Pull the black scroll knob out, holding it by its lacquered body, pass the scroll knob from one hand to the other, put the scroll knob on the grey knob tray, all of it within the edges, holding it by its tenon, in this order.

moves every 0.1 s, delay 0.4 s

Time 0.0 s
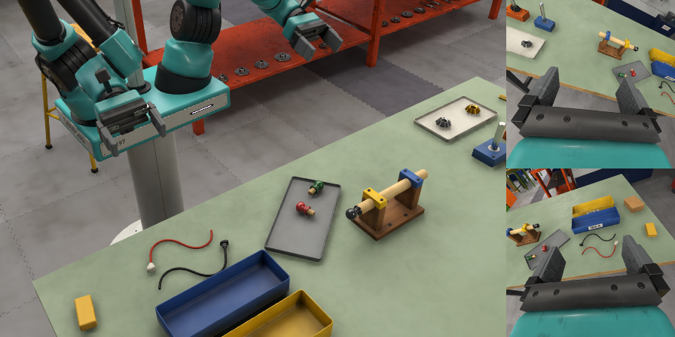C538 R439649458555526421417506445094 L540643546560536429427489433094

hold
R504501499499500502500
R511503498498500506495
R520505497498499511500
R528506496497498515495
R532507495497498517500
R535508495497498518496
R537508495498497519500
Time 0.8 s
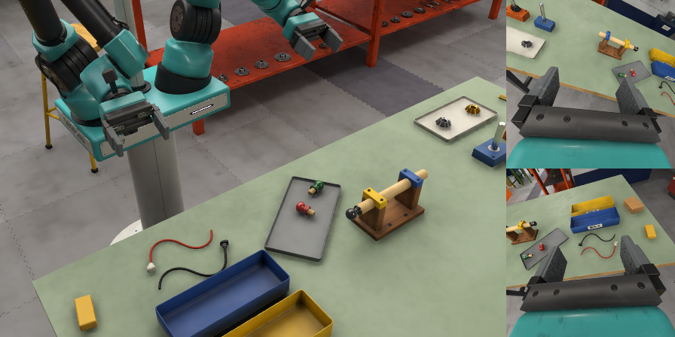C538 R444650458553529420417497444089 L540643546561536429427489432094

R539508494499496519495
R540509494500496518500
R542510494500495517495
R545510494501492517500
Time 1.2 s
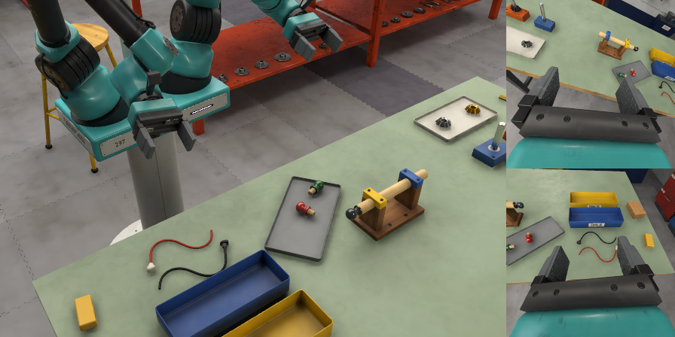C538 R457653456547537420422475443080 L540643546561536429427489432094

R546511494502491516495
R548511493503490515500
R549512492503488514495
R550513491502487512500
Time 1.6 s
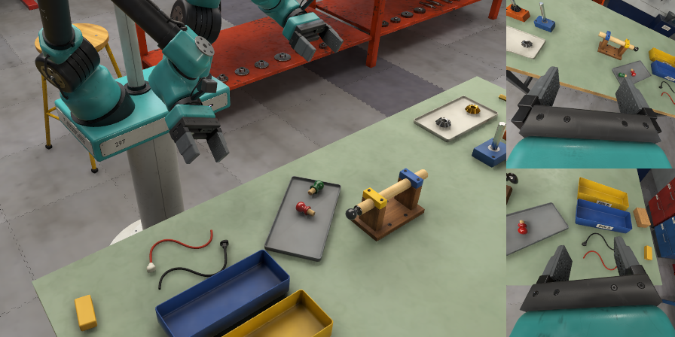C538 R476657454541549423436455438070 L540643546561536429427489432094

R551515490502486510496
R551516489501486508500
R550516488500486506496
R549517487500485505500
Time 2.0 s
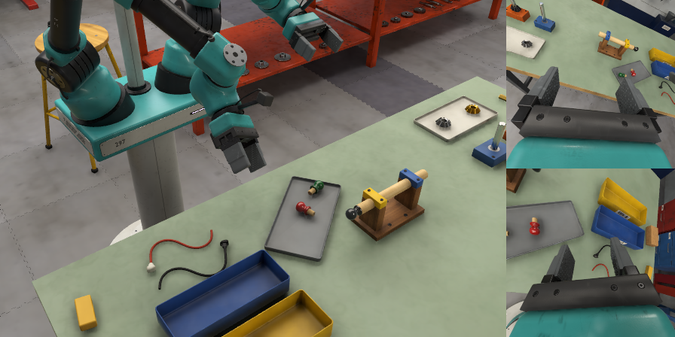C538 R500663451540561432461444427060 L540643546561536429427489432094

R549518486499485503500
R542515488497488502500
R532512491497491501500
R519507494498494500500
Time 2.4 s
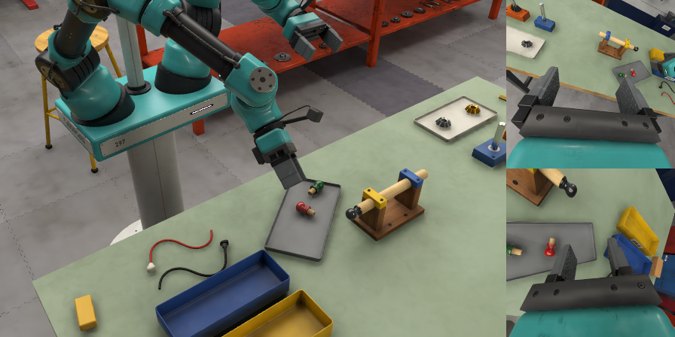C538 R520669447546566441481442421052 L540643546561536429427489432094

R506503497499498499497
R500500499500499499497
R499500500
R499500500500500500500
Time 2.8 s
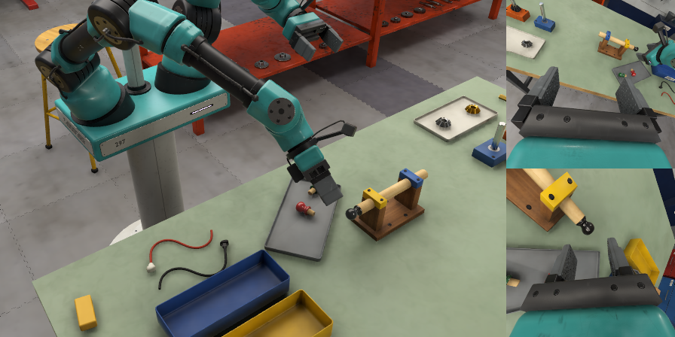C538 R538675443553566447497439421052 L540643546561536429427489432094

hold
hold
R503505496500501500494
R507511493501501500484
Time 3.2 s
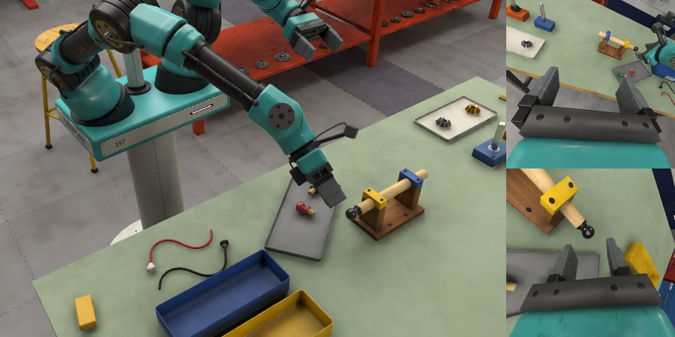C538 R538675443554566447497439421049 L540643546561536429427489432094

R510516490
R511516488500500499495
R510515489
R508510491
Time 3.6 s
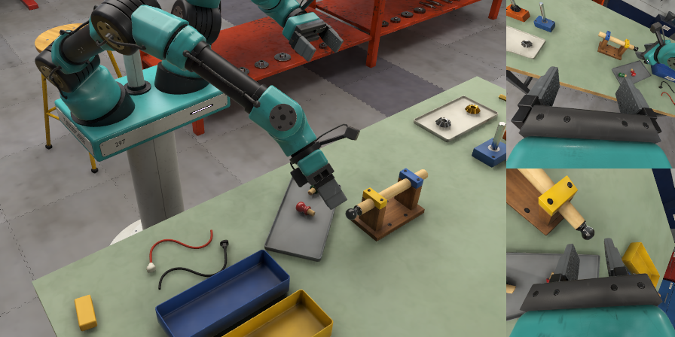C538 R539677442553566447496439421039 L540643546561536429427489432094

R505505496
hold
R500500500
R500500500500500500471
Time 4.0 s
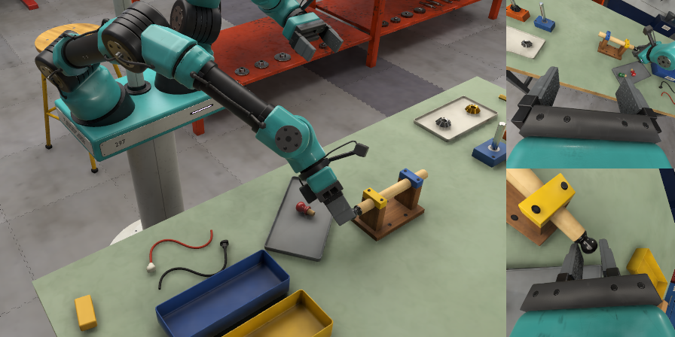C538 R544684437554566447496440420029 L540643546561536429427489432094

R500500500
hold
hold
R500500500 L499500499500501500496
R497500498 L495503492503504501500
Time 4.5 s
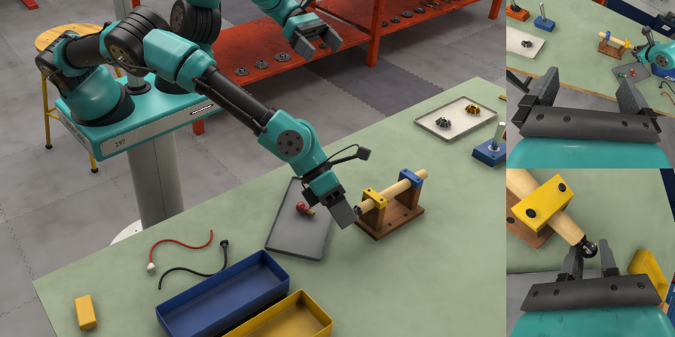C538 R544684437554566447496440420029 L540643546560536429427489432094

R493500496 L491506483505507501491
R490500493 L487507475507510501500
R487500491 L484508470509513502493
R483500489 L482510466509516502500
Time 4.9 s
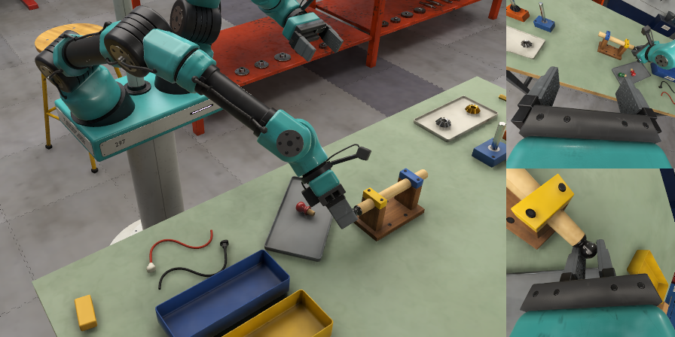C538 R544684437554566447496440420022 L540643545560536429427489433094

R481499491 L481511466509516502494
R475493502499497496500 L480511465509517502500
R469489513498493493500 L480510466508517502493
R472488517500492493500 L484508472506514502500
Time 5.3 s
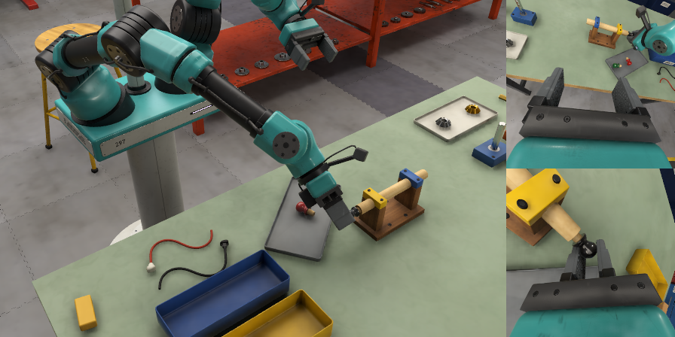C538 R540684434554566447496440420022 L534647533546546424416495446078

R477491517502492494500 L488506477504511501500
R480493517502492495500 L489505480504510501500
R483494514502493496500 L490504483503509501493
R489497510502495497500 L494503489502506501500
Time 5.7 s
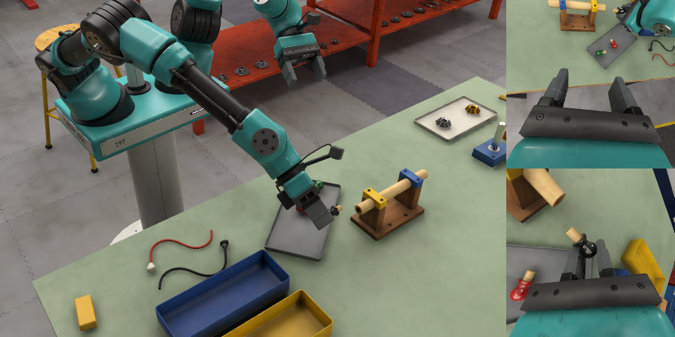C538 R529681436562561450497438421022 L526652518525557422405498468065

R493499507502497498500 L496502492501504500500
R494500507502497499500 L496502493501503500500
R493501506 L496501494501503500500
R494499505502497500500 L497501494501503500500
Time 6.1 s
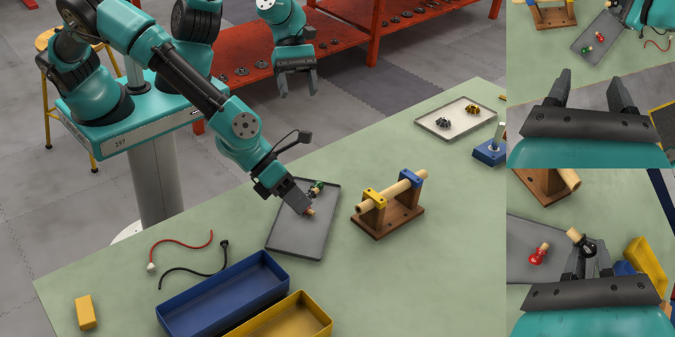C538 R521677442571557459501441419022 L522654510513562423402498481058

R495498504502497499500 L497501494501503501500
R495498504502497500500 L496501493501503501500
R495498505502497500500 L496502494501503500500
R494498505502497500500 L496502494500503500500
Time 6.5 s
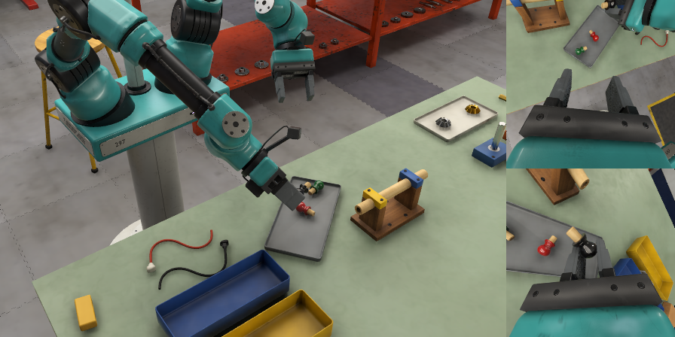C538 R518677444573557463503443418022 L520655507510563423401498486058

R494498505502497500500 L496502493500504501500
R492498508503496500500 L495503491501505501493
R484497515506493501500 L490505482502510501500
R476496520509490501500 L485507473503514501489
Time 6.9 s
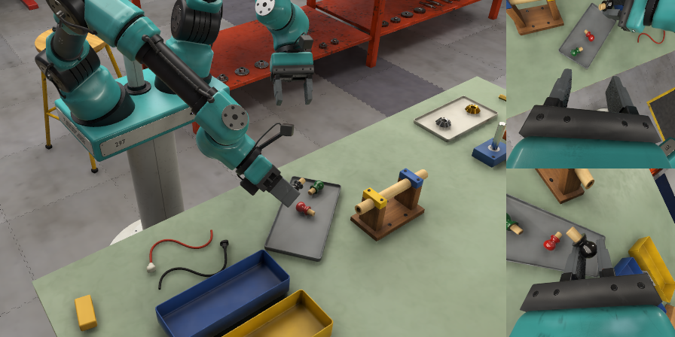C538 R516676446576557468506445417022 L519655504506564424401497490058

R473497523510489503500 L483508468502516502500
R471497523510488506500 L480509466501518502494
R476498520509490506500 L481509467501518502500
R482499515507493506500 L482508468500517502496
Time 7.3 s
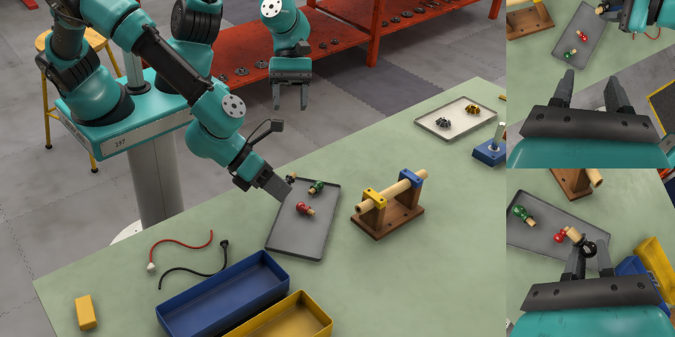C538 R511675450578558476512449415022 L516657499498566425400497500051

R491499509504496504500 L485507473499514501500
R497499503 L488506479499512501500
L493503488500507501500
hold
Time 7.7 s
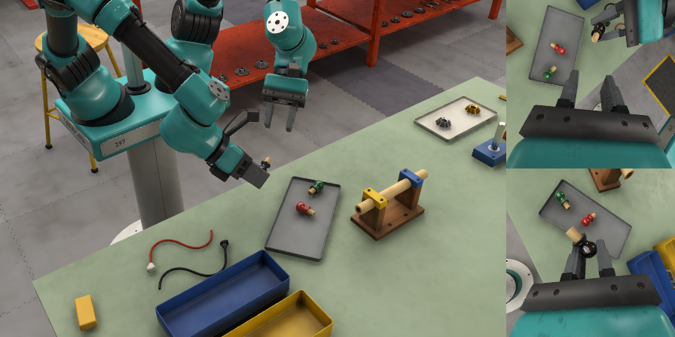C538 R499674459576565498529463412022 L508661484477568430404494526038

hold
L500500500499500500500
hold
hold
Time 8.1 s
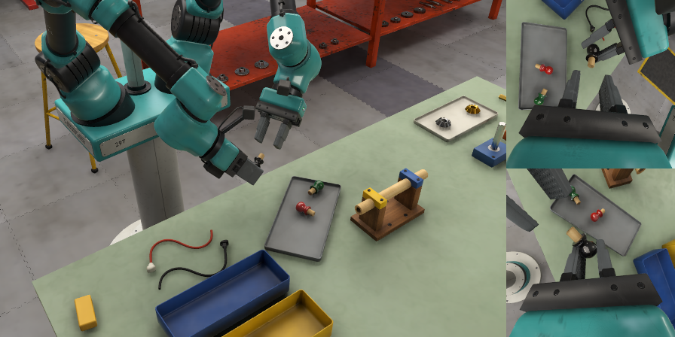C538 R497674462573568503534467412022 L503663475464567435410492542034

L497502491501501501493
L493504482501502501486
L491506479500502501500
L492505483
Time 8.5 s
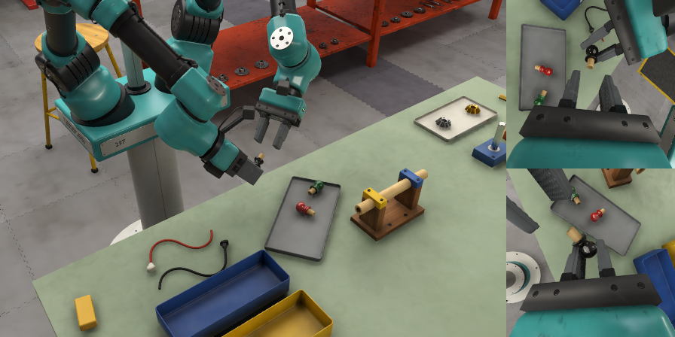C538 R497673461573568503534467412022 L502663475464566434410493542034

L495503490500501500500
hold
hold
L500500500500499500480
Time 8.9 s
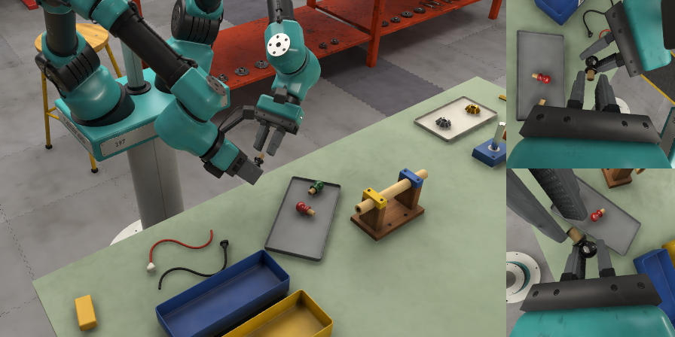C538 R497673461573568503534467412022 L500665469461566436411491544020

hold
hold
hold
hold
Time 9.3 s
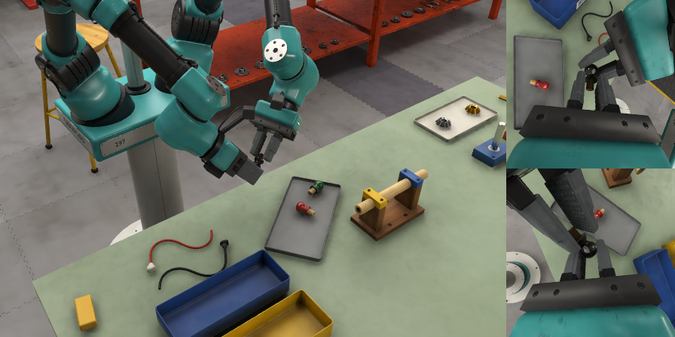C538 R497673461573568503534467412022 L499666466461566436411491545020

hold
R500500500500500500513
hold
hold
hold
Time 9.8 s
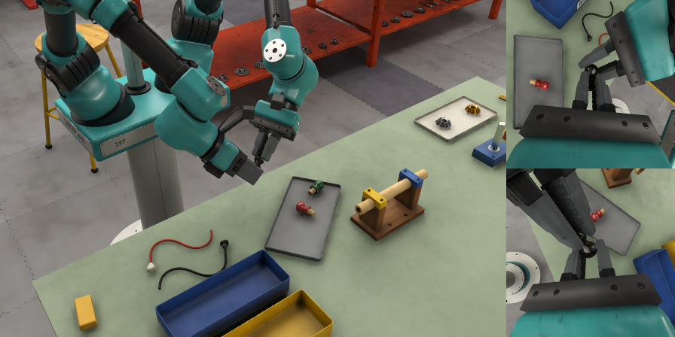C538 R497673461573568503534467412022 L499666466461566436411491544011

R495500498500501500504 L504499503
R486501494501502501500 L512497507500498500500
R477497488501504500512 L519501499500495499500
R470490480499506499500 L524510480499492497500
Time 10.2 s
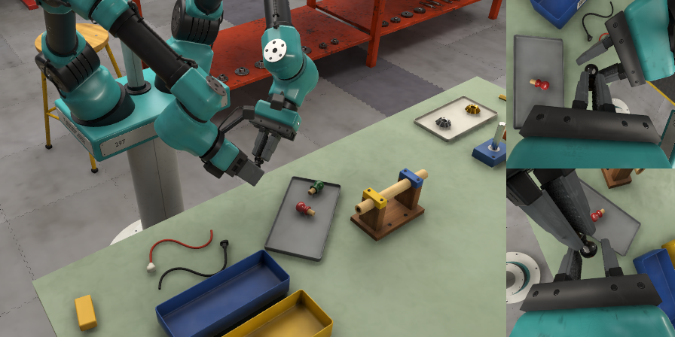C538 R497673461573568503534467412035 L499666466461566436411491545011

R467482473498507498516 L526517466499489496500
R468477471498507498500 L528520462498488496500
R474479475498506498511 L526523463498489497500
R481484481498504498500 L524527465498490497500
